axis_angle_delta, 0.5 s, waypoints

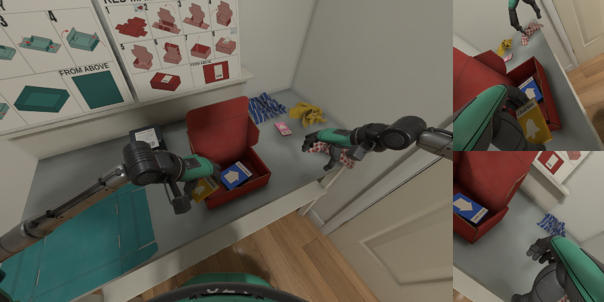R 459 -285 934, 4 3 -100, 86 50 5, 70, tips 16 4 124, 21 89 125, 4 89 125, -12 90 122, -28 92 108. L 356 67 920, 2 3 -100, -63 77 0, 76, tips 15 -2 125, 21 -93 125, 4 -94 125, -13 -94 122, -27 -91 109. Base. Head 0 45. Camera 108 0 1363, 66 0 -75, 0 -100 0

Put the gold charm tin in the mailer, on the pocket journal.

right position: 0.0 0.0 0.0; rotation: 0.98 -0.18 0.09 0.1; gripper: 7.0; thumb: 0.0 0.0 0.0; index: 0.0 0.0 0.0; middle: 0.0 0.0 -0.1; ring: 0.0 0.0 0.0; little: 0.0 0.0 0.0
left position: 8.6 -9.4 -1.2; rotation: 0.51 -0.86 0.01 1.2; gripper: 6.1; thumb: -0.1 -1.2 0.1; index: 0.0 0.8 0.1; middle: 0.0 0.2 0.0; ring: 0.1 0.2 0.0; little: 0.0 0.0 0.0
base: 0.0 0.0 0.0
